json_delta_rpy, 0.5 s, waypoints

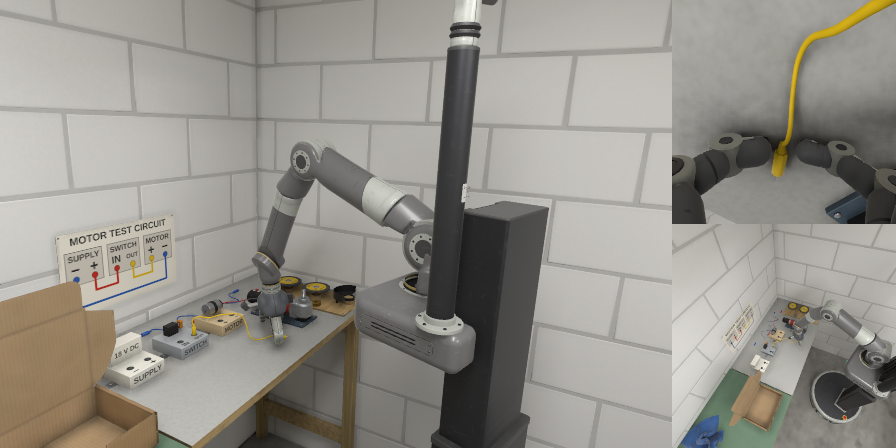R 616 22 864, -1 -12 -99, 88 -48 5, 21, tips 0 -23 157, 30 125 157, 0 21 160, -30 123 159. Base. Camera -461 848 1561, 69 -69 -22, -71 -71 3

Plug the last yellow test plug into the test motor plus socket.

{"arm": {"position": {"x": -0.6, "y": -0.6, "z": -0.2}, "rotation": {"roll": -0.1, "pitch": -0.1, "yaw": 0.0}, "grip": 0.03, "thumb": {"thumb_x": 0.0, "thumb_y": 6.5, "thumb_z": 0.4}, "index": {"index_x": 0.0, "index_y": 0.1, "index_z": -0.1}, "middle": {"middle_x": 0.0, "middle_y": -9.8, "middle_z": 0.0}, "ring": {"ring_x": 0.0, "ring_y": 2.4, "ring_z": -2.4}}}
